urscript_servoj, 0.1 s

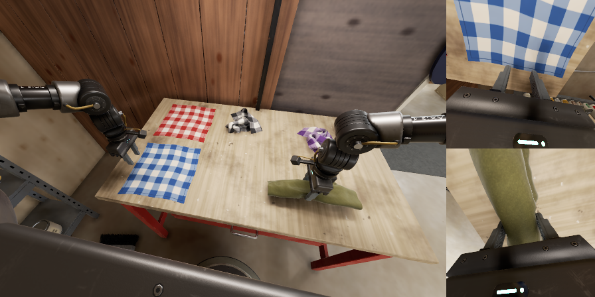R joints 97 32 -120 115 -64 -5 80, 456 -235 884, 1 0 -100, 100 0 1, 61. L joints 101 59 -123 102 -66 1 42, 466 454 889, 0 0 -100, -100 -1 0, 41. Torso joints 759. Base. Camera 126 14 1450, 63 12 -77, 18 -98 0
servoj([1.7007, 0.5594, -2.0866, 2.0138, -1.1184, -0.0946, 1.4018]) # right
rq_move(113) # right
servoj([1.7669, 1.0270, -2.1516, 1.7875, -1.1499, 0.0110, 0.7400]) # left
rq_move(160) # left
set_torso([0.759])
set_base([0.000, 0.000, 0.0000])

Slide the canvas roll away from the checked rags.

servoj([1.7299, 0.6498, -2.1246, 2.0691, -1.1094, -0.1063, 1.3572]) # right
rq_move(127) # right
servoj([1.7730, 1.0286, -2.1506, 1.7908, -1.1555, 0.0133, 0.7416]) # left
set_torso([0.757])
set_base([0.000, 0.000, -0.0001])
